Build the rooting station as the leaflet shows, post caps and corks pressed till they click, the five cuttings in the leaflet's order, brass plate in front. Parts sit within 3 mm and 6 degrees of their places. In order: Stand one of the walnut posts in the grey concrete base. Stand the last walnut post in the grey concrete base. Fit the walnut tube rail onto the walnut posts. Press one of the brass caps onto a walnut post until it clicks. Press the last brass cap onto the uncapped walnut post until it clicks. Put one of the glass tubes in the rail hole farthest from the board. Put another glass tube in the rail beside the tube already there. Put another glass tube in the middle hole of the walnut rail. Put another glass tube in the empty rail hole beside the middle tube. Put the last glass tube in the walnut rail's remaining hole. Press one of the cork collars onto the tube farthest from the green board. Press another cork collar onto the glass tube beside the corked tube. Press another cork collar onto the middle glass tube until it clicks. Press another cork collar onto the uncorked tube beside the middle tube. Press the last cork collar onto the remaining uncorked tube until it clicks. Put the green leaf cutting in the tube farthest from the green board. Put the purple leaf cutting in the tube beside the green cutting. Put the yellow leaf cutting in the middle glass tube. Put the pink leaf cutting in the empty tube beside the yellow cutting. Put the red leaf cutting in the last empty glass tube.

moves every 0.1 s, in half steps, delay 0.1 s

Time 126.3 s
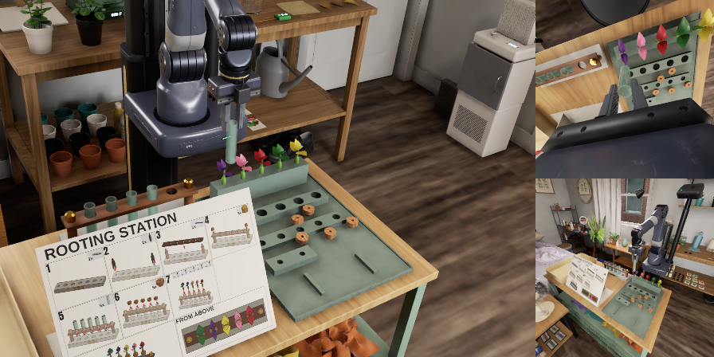C535 R493693568500600502584499554024e466604640

R394502467
R401510470
R413522475
R432534478
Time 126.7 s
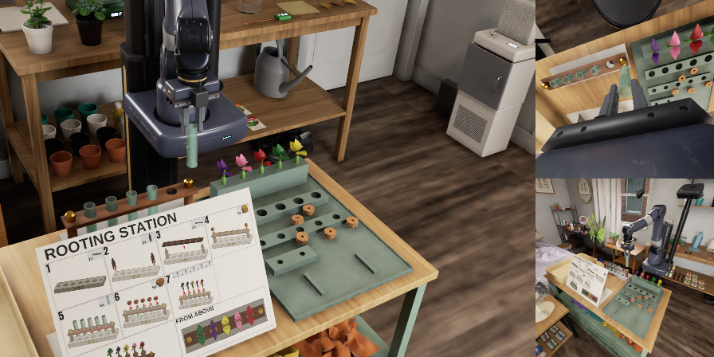C535 R472694562500600502584499554024e462604638

R453546485
R473548492
R487542496
R496532499
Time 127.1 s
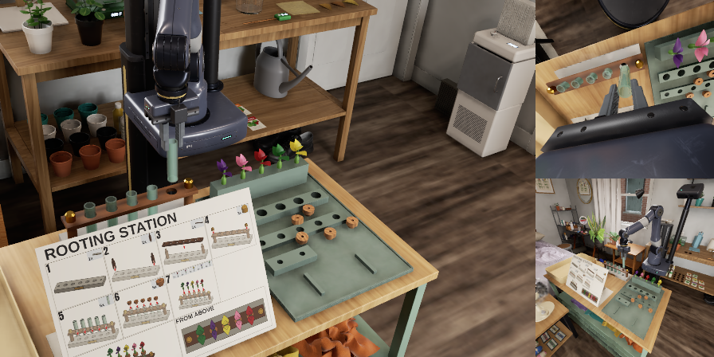C535 R463703559499600502584500554024e460606632

R500518500
hold
hold
hold
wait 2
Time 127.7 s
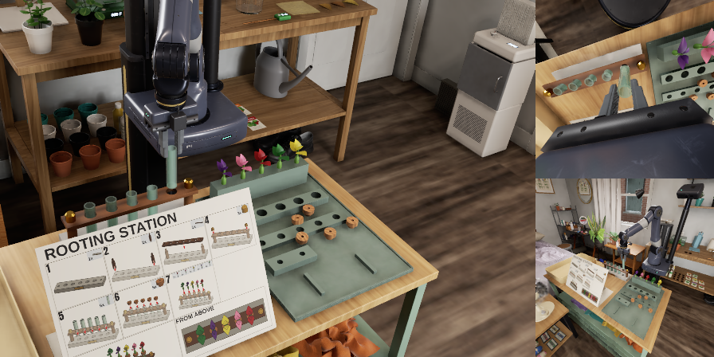C535 R463707559499600502584500554024e460606630

R502500502
hold
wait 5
R498506498
R498514498500500502500
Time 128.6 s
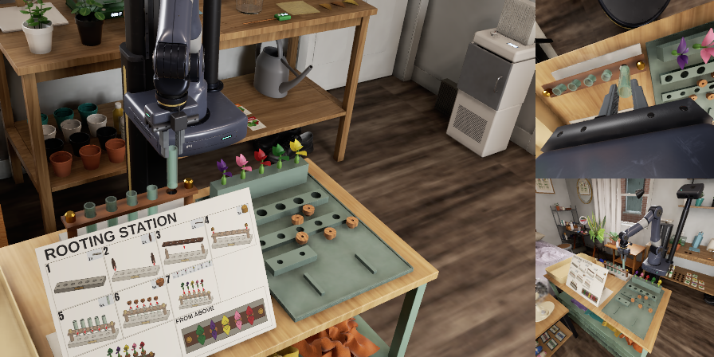C535 R463707559499600502584500554024e460606630

R500518498
R500518500498500502500
R498524500
R498534502
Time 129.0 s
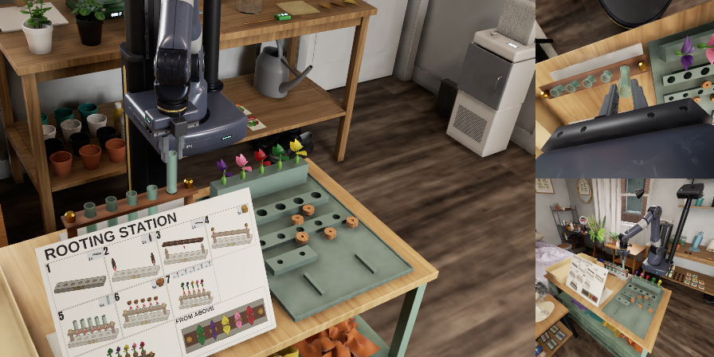C535 R463710559498600502584501554024e460607628

R498544502
R498548500
R498548500
R498546502
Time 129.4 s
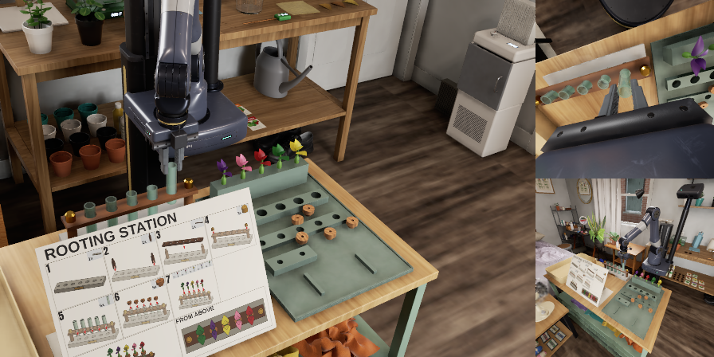C535 R463719559498600501584501554024e461609623

R500540502
R500532502
R498526500
R498520502
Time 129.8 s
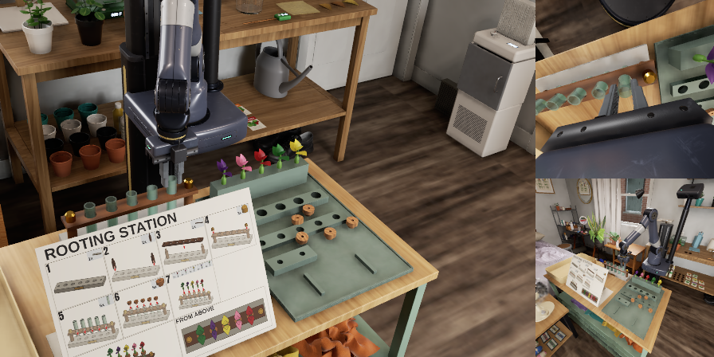C535 R463728559498600501584501555024e461611618

R498510502
hold
hold
R500500500500500500500
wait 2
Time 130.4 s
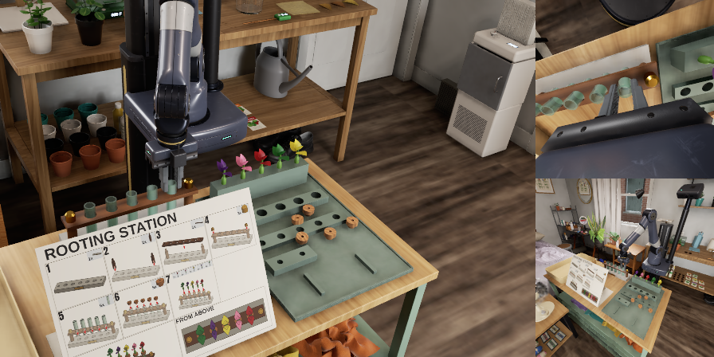C535 R463731559498600501584501555024e461612616

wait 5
R500500500500500500518
hold
hold
hold
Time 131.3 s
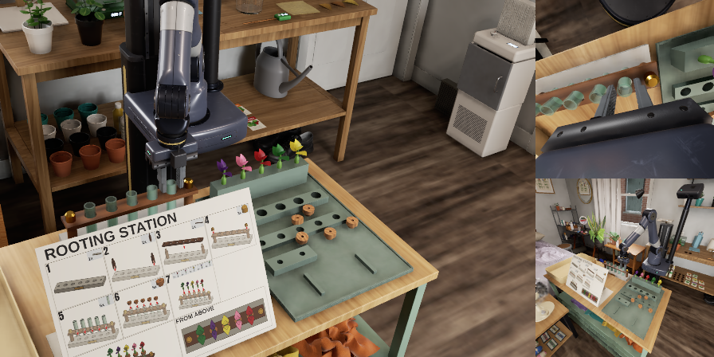C535 R463731559498600501584501555038e461612616

R498496502
R498482502
R500468502502502500500
R502454502
